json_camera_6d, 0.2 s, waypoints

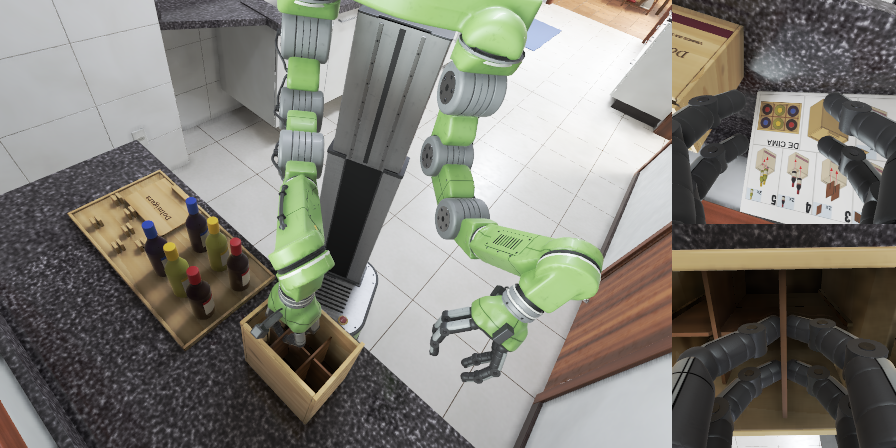R -89 207 706, -16 62 77, -75 -58 32, 0, tips 19 -7 146, 18 7 146, -18 6 146, -18 -7 145. L 213 242 655, -53 70 48, 78 63 -5, 54, tips 18 35 147, 18 -35 147, -18 -35 147, -18 35 147. Base. Camera 874, 15 -62 -77
{"right": {"position": [-0.089, 0.207, 0.706], "rotation": [-0.646, 0.522, -0.557, -0.747, -0.584, 0.317], "gripper": 0.000, "thumb": [0.019, -0.007, 0.146], "index": [0.018, 0.007, 0.146], "middle": [-0.018, 0.006, 0.146], "ring": [-0.018, -0.007, 0.145]}, "left": {"position": [0.213, 0.242, 0.655], "rotation": [0.335, -0.347, 0.876, 0.776, 0.629, -0.047], "gripper": 0.054, "thumb": [0.018, 0.035, 0.147], "index": [0.018, -0.035, 0.147], "middle": [-0.018, -0.035, 0.147], "ring": [-0.018, 0.035, 0.147]}, "base": [0.000, 0.000, 0.000]}

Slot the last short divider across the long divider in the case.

{"right": {"position": [-0.093, 0.226, 0.729], "rotation": [-0.647, 0.520, -0.558, -0.746, -0.583, 0.321], "gripper": 0.000, "thumb": [0.019, 0.017, 0.131], "index": [0.018, -0.027, 0.124], "middle": [-0.018, -0.025, 0.125], "ring": [-0.018, 0.025, 0.125]}, "left": {"position": [0.213, 0.242, 0.655], "rotation": [0.335, -0.348, 0.875, 0.776, 0.629, -0.047], "gripper": 0.054, "thumb": [0.018, 0.035, 0.147], "index": [0.018, -0.035, 0.147], "middle": [-0.018, -0.035, 0.147], "ring": [-0.018, 0.035, 0.147]}, "base": [0.000, 0.000, 0.000]}
